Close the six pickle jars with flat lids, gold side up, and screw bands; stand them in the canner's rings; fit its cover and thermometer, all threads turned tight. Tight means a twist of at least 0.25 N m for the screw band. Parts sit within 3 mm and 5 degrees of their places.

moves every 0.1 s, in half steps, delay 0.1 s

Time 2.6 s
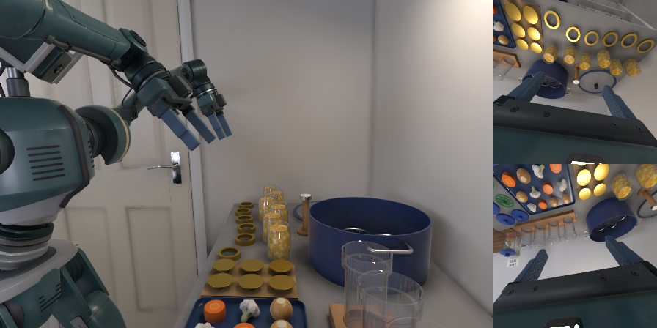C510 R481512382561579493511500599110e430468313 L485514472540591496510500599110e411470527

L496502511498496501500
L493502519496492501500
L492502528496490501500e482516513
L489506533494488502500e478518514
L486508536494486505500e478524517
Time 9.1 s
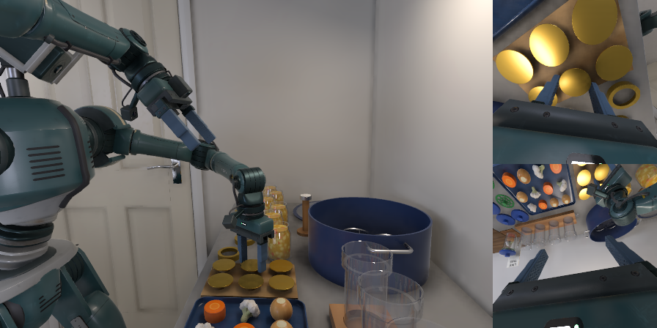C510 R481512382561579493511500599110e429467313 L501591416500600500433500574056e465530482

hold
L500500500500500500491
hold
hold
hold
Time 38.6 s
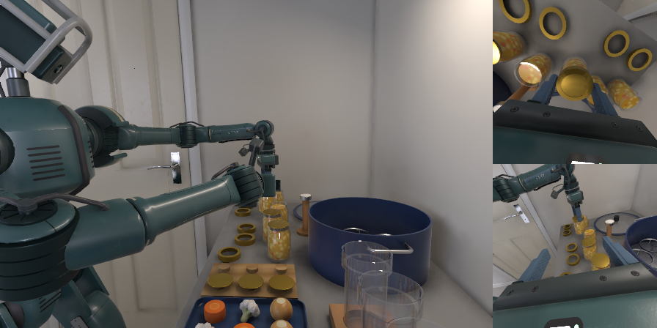C510 R504544428511524596599500489100e445531322 L516560505500600500488500599064e443513522

R506514559 L495414464500486500500
R504512544 L490430440500476500500
R503508524 L485452420500466500500
L485470410498462501500
L485480404498460501500
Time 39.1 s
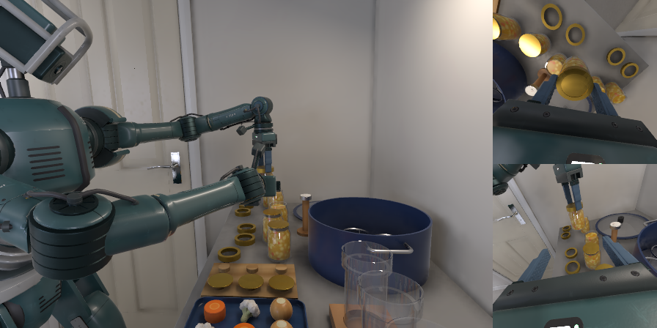C510 R505547438511524596599500489100e448532331 L514545489500600500465500594064e447509519

L485482404500460500500
L484480405500460500500
L484480405498458501500
L484482405498458501500e525478468
L484482405500460500500e525474465
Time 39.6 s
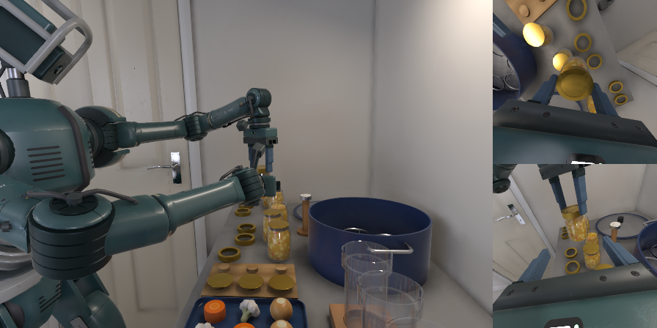C510 R505547438511524596599500489100e448532330 L510540464500600500433500574064e454507510

L484480405500460500500e530476455
L484482405498460501500e529470451
L486480411498460501500e526468451
L485480420500464500500
L488486438500472500500
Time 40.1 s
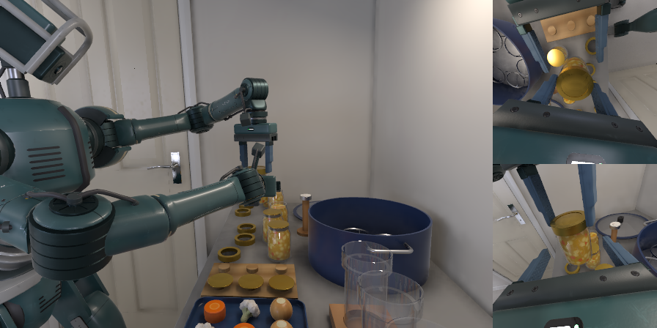C510 R505547438511524596599500489100e448532330 L506535440500600500411500546064e461500498

L493490458500482500500
L497494479500490500500
hold
hold
hold
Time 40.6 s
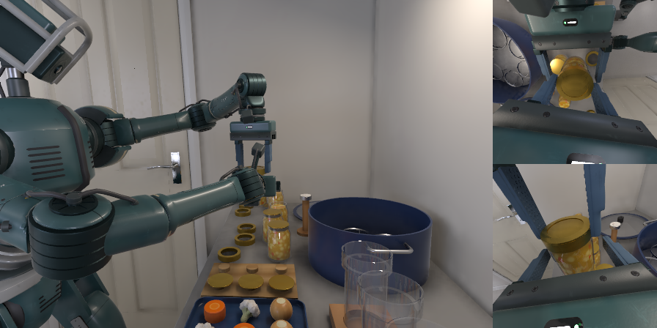C510 R505547438511524596599500489100e448532330 L505535434500600500407500538064e463499494

hold
R497500500500500500472
R497500500500500500460
R498500501500500500462
hold
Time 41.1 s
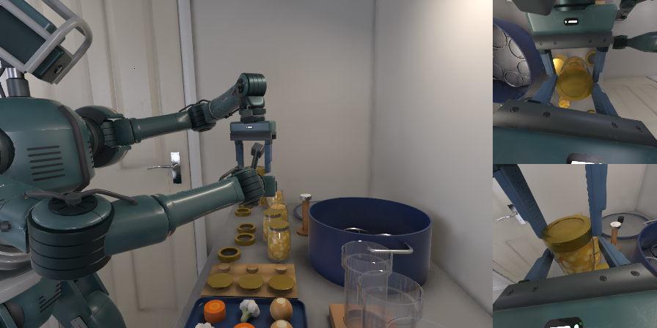C510 R505547438511524596599500489076e448532330 L505535434500600500408500538064e463499494

hold
hold
hold
hold
hold
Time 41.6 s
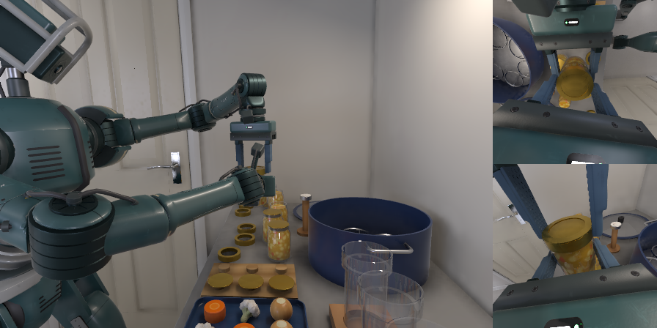C510 R505547438511524596599500489065e448532330 L505535434500600500408500538064e463499494

L500496500500520500500
L500498500500542500500
R499500498 L500498500500566500500
L500500500499584498500
L498500501499594498500
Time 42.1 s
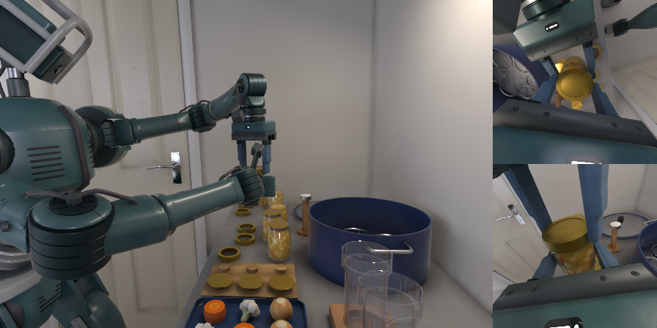C510 R505547438511524596599500488065e448532330 L505535434500600500433500574064e463500494

L498500501500594500500
L500498500500582500500
L500500500500566500500
L500500500500548500500
L500500500500534500500
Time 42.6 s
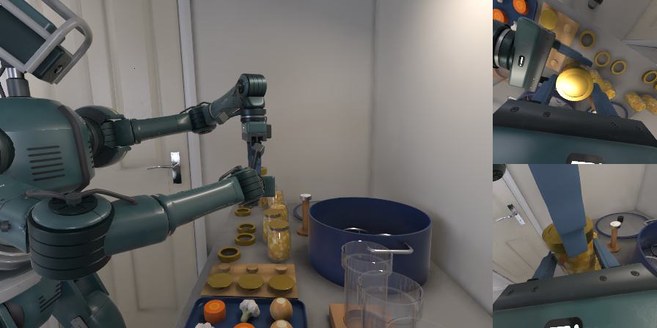C510 R505547438513524596599500487065e447532330 L505535434500600499493501600064e463501494

L497498500502522499500
hold
hold
hold
B500501499
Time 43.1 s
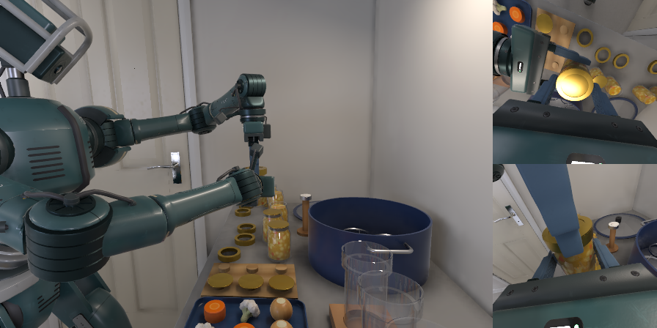C510 R505547438514524596599500486064e447532329 L505535434501600500499500600064e463501494

B500504494
B501510488
L500500500 B501515481
B501520475
B502524469
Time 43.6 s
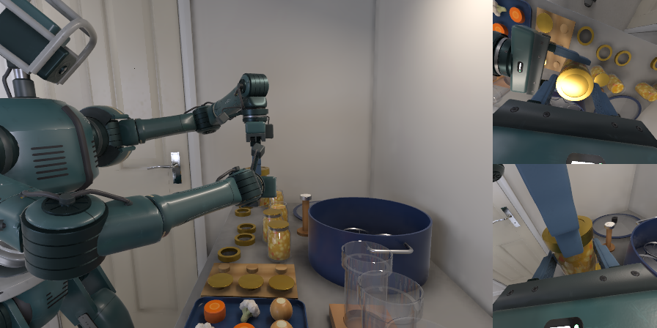C510 R508547437519524595598500481064e444532331 L507535433500600500505500600064e469501495

B502528464
B503530460
B503533456
B503536453
B503537452
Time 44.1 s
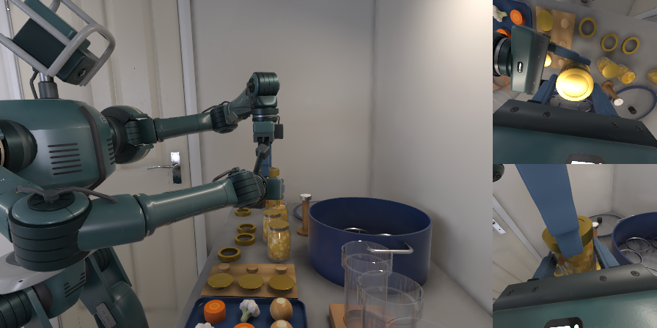C510 R515547432533524591594500466064e436532337 L514535428500600500520500598064e485501495

R497498503 B503537452
B504537451
B504537452
B503536454
B502533457
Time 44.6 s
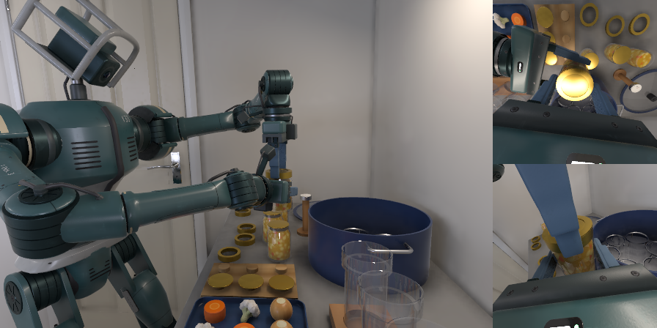C510 R522547425549524584587500450064e428532346 L521535421500600500537500593064e504501493

B502530460
B503527464
B502524469
B501519475
B501514482
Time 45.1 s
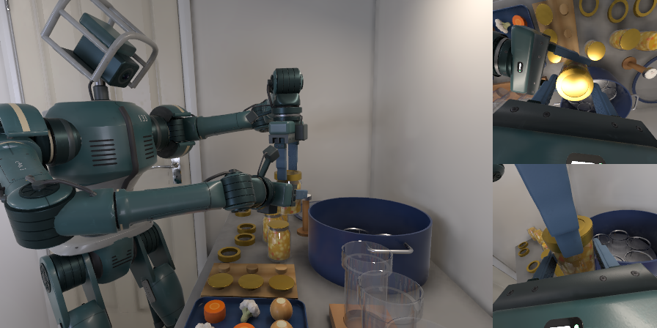C510 R527547420559524577580500440064e423532353 L525535416500600500549500587064e517501489

B501509488
hold
hold
hold
hold
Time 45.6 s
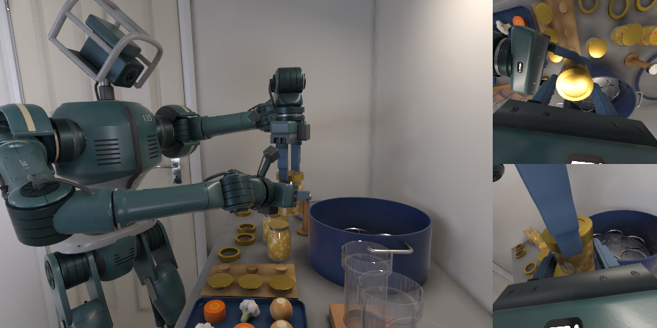C510 R527547418560524576578500438064e423532354 L525535415500600500551500586064e519501488

hold
R500500500500500500525 L500498500500500500500
hold
hold
hold
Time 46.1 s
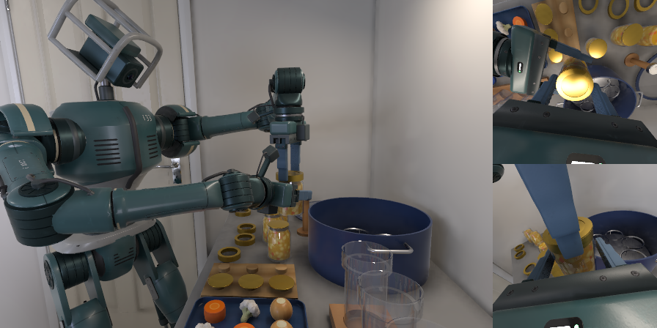C510 R527547418561524576578500438086e422532354 L525535415500600500551500586064e519501488

hold
hold
R496498495 L504496505
R485494483 L518496514e500490516
R473488466 L535498525500498500500e500480527
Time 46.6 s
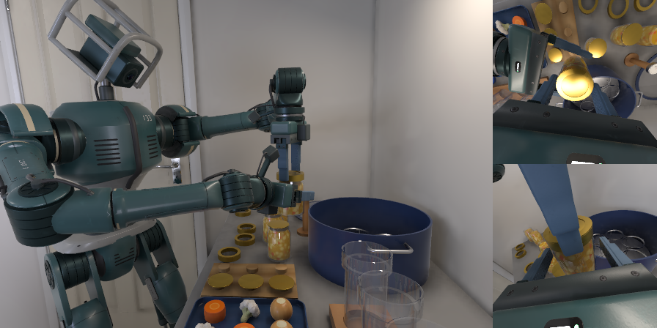C510 R526547417560524576578500438089e421532353 L527535416500600500551500586064e520500489

R458484446 L557498538
R453482440 L572498549500498500500
R462484451 L581500556500496500500
R474490470 L583500558
R488494486 L581500556502498499500
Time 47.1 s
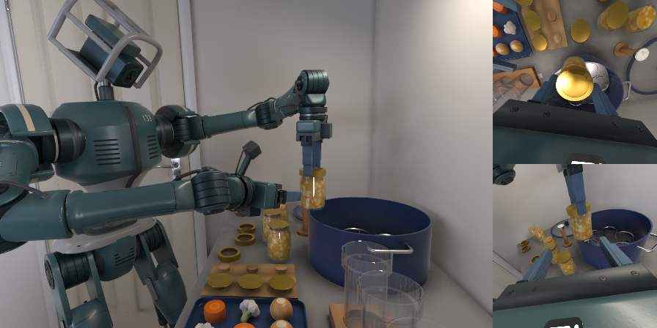C510 R516543405560524576578500438089e411530344 L545536429499600500548501587064e520500498

R496498495 L572500549500498497500
L553498536
L534496523
L515496511
hold
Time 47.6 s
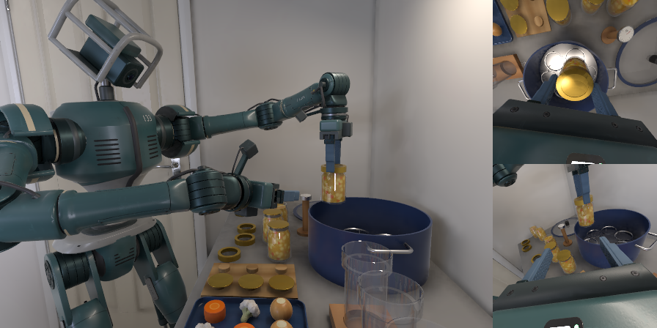C510 R516543404560524576578500438089e410530344 L558536437500600500548500588064e520500500

hold
hold
hold
L499496498
hold
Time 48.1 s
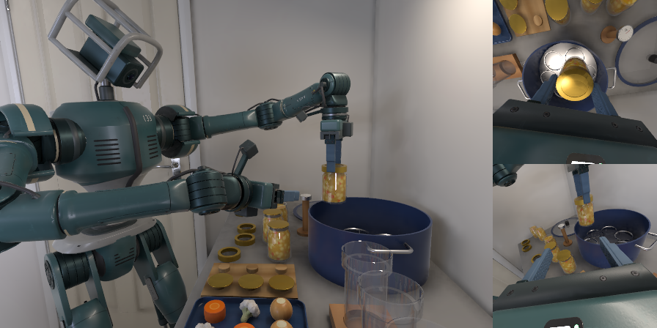C510 R516543404560524576578500438089e410530344 L558536437500600500548500588064e520500500

L499496498
hold
hold
L497512500
L494532500
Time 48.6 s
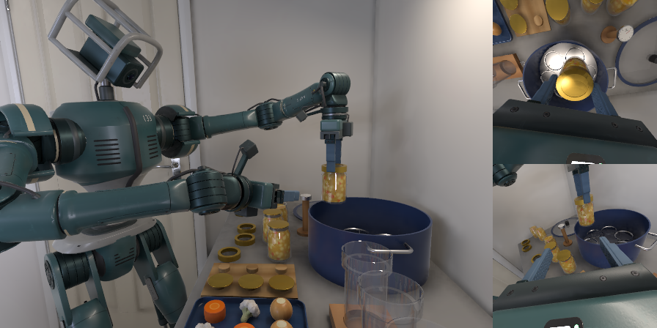C510 R516543404560524576578500438089e410530344 L557537437500600500548500588064e520500500

L496556501
L497570500
L498578501501500502500
L498576501
L498564501
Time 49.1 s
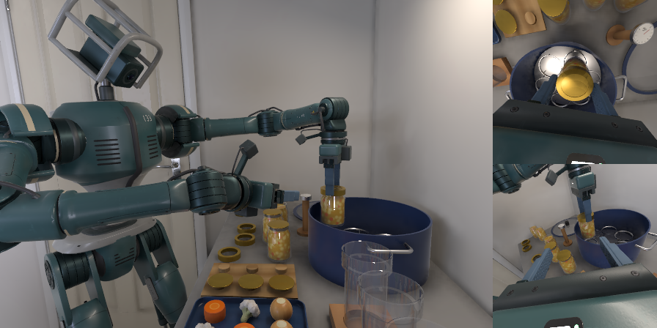C510 R516543404560524576578500438089e410530344 L557556437500600500548500588064e520508503

L498550501
L497536500
L497530500
L500530500
L500534500
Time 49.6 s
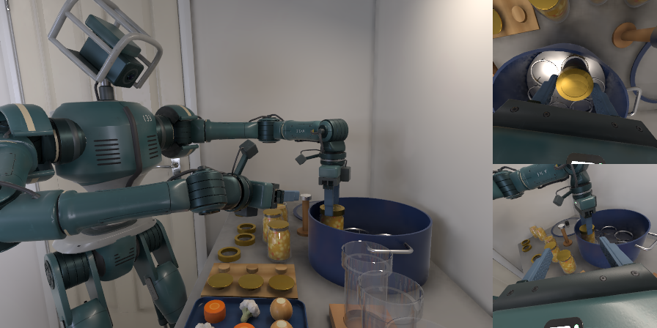C510 R516543404560524576578500438089e410530344 L557567437500600500548500588064e520513503

L500530500
L500520500
L498508501
hold
hold
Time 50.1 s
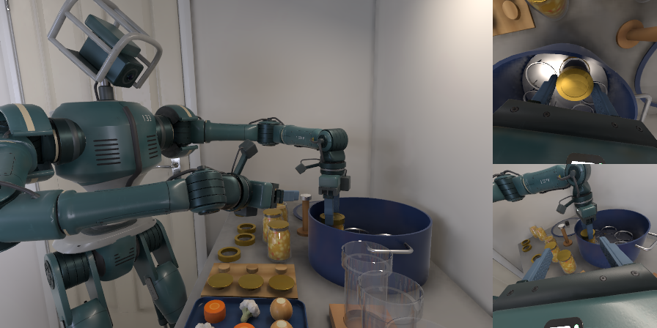C510 R516543404560524576578500438089e410530344 L557571437501600500548499588064e520515503

hold
L500500500
L500496500
hold
L502502499500498500510
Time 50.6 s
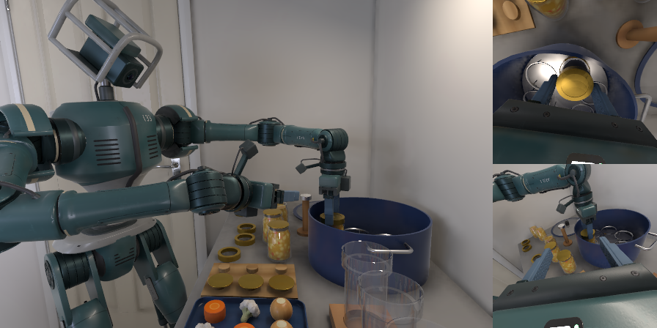C510 R516543404560524576578500438089e410530344 L557571437500600500548500588064e520515503

L502502499500498500509
L500502500500500500500
hold
L500496500
L498480501
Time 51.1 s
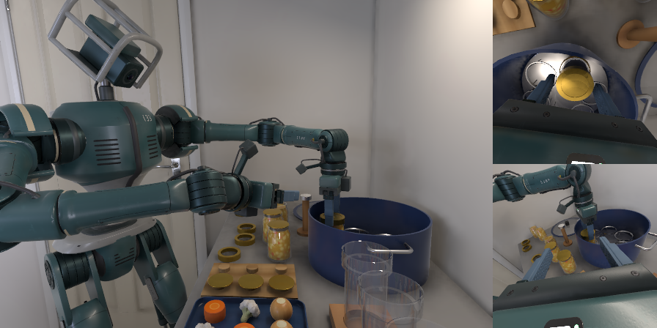C510 R516543404560524576578500438089e410530344 L557571437500600500547500588073e520515503

L496458501500498500500
L484430506500482500500e500466516
L471416512500462500507
L452442521500434503500
L435480525500414503500
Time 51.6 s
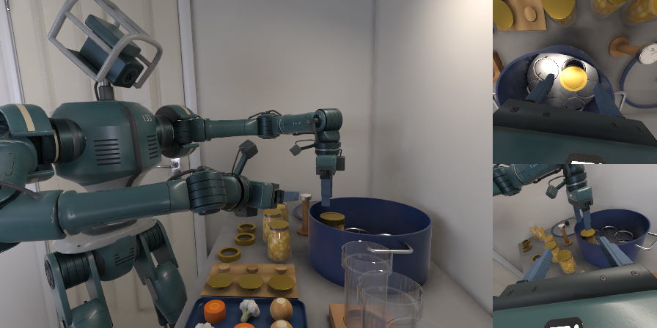C510 R516543404560524576578500438089e410530344 L551556440500600500522500598080e520508508

L429502528501404502500
L427506529501402502500
L427508529500402503500
L426512531500402503500
L427514529501402502500
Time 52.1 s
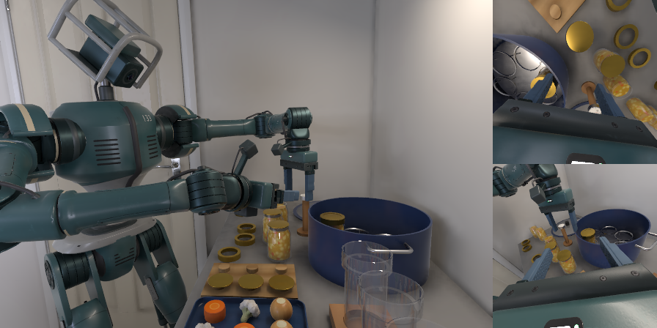C510 R516543404560524576578500438089e410530344 L532557447501600500438501579080e517510521

L427516529503402503500e488500537
L427520529501402504500e486498536
L427522529501400502500
L427522529501400502500
L427522529501402502500
